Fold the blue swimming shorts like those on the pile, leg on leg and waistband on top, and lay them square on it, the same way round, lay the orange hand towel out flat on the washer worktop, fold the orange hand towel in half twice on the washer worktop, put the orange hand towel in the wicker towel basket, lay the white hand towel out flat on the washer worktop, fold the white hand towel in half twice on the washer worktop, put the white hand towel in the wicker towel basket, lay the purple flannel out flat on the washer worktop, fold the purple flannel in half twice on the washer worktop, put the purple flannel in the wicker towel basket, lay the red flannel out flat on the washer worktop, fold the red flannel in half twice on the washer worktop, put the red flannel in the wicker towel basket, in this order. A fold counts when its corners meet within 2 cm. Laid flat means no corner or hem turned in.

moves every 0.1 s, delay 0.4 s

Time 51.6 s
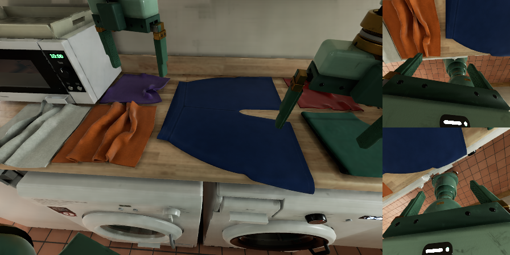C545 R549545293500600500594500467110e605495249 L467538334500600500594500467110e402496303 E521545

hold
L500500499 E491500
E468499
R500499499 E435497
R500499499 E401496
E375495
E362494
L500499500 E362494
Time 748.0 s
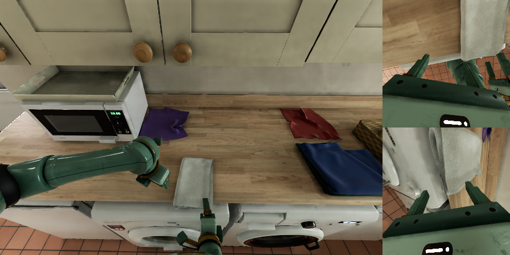C546 R508662300500560580500420560089e575610249 L462631314500598520588510454080e392575280 E500546

L493499500
R499500501500500500500
hold
hold
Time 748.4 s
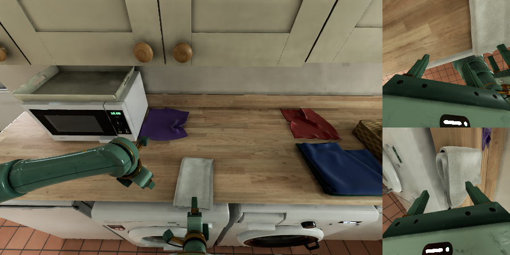C546 R499663301500558581499419558089e567611250 L452628313500597524583513446080e384572275 E500546

R500500503
R500501506500501500500
R500502510500503500500
R500502512500503500500
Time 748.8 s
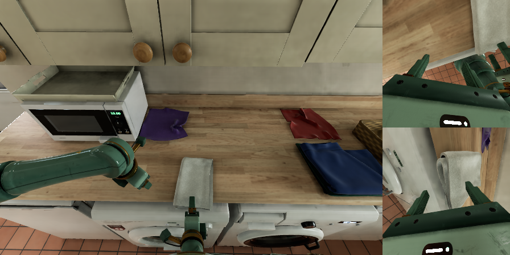C546 R498663301499558581500419558089e567611250 L451628313500597524583514446080e383572275 E500546

R500501513500503500500
R501500513500503500500
R501500514
R501499515500501500496e499497512
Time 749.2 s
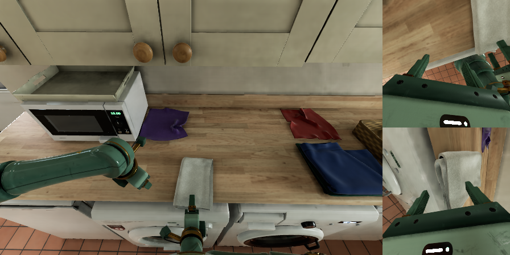C546 R498664305502558581501419558089e565611251 L451628313500597524583514446080e384572275 E500546

R501498513
R501497509500500500472
R500494501
R500491494500500500472
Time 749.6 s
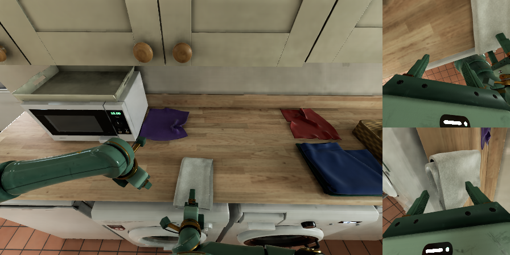C546 R498664310504558581503419558089e563611253 L451628313500597524583514446080e384572275 E500546

R500492491
R499494492500500500490
R499497493500500500490
R500499495500500500490
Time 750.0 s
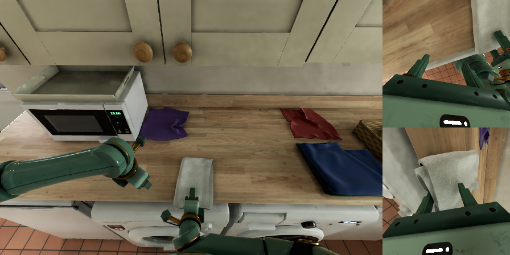C546 R498662313504558581503419558043e564610255 L451628313500597524583514446080e384572275 E500546

R500500497
hold
R500500499
R500500499500500500490
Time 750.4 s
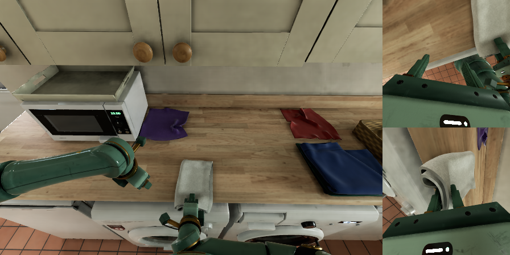C546 R498660310504558581503419558020e564611253 L451628313500597524583514446080e384572275 E500546

hold
R500500499500500500491
R500500500500499500491
R500500500500499500491
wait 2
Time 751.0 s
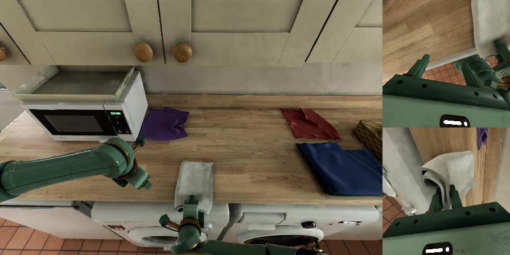C546 R498660309504558581503418558019e564611253 L451628313500597524583514446080e384572275 E500546

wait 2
R500497501
R501494503
R501494506
R500495508
R500497509
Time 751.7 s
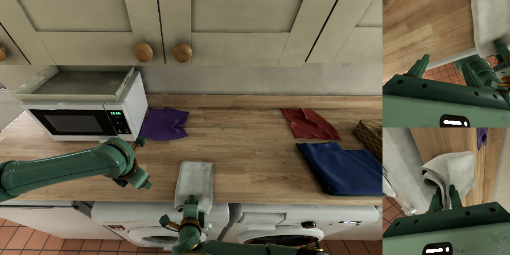C546 R498660310504558581503418558019e564611253 L451628313500597524583514446080e384572275 E500546

R501498508
R501499507
R500499505500500500504
R500497505
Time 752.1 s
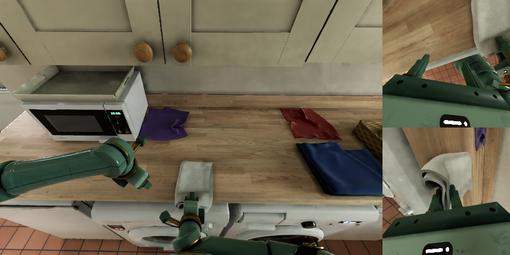C546 R498658313504558581503418558019e565610255 L451628313500597524583514446080e384572275 E500546

R500495506499500500516
R500493507
R500492506500500499523
R500492504
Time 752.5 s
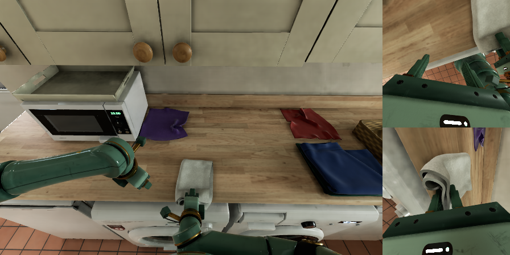C546 R498658315504558581503418558020e565610256 L451628313500597524583514446080e383572275 E500546

R500493502500500500509
R500494498
R500495495500500500504e501500500
R499497492e501500498
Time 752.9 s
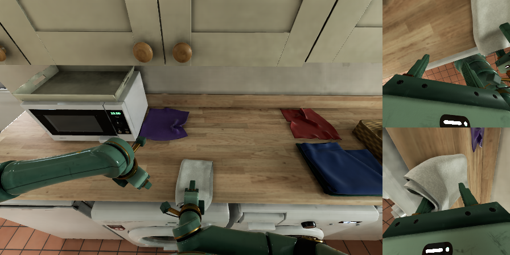C546 R498654318504558581503419558059e565609258 L451628313500597524583514446080e384572275 E500546

R499498491e500501496
R499499491
R500500493
R500501494
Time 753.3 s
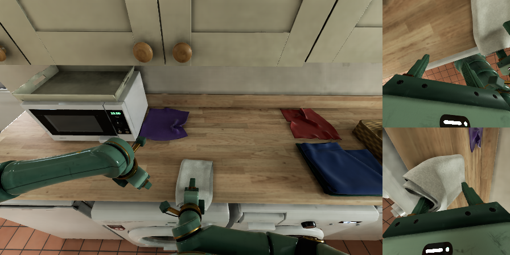C546 R498652316504558581503419558072e565609257 L451628313500597524583514446080e383572275 E500546

R500501496500500500503
R500500498
hold
hold
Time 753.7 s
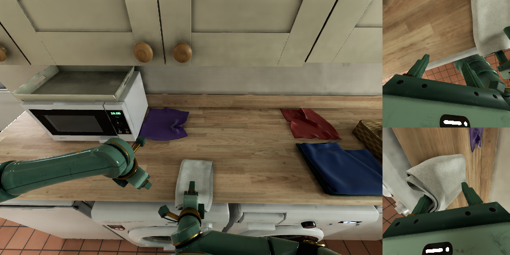C546 R498652313504559581503419558072e565610255 L451628313500597524583514446080e384572275 E500546

R500499500501500500503
hold
hold
hold
R500502498499500500491
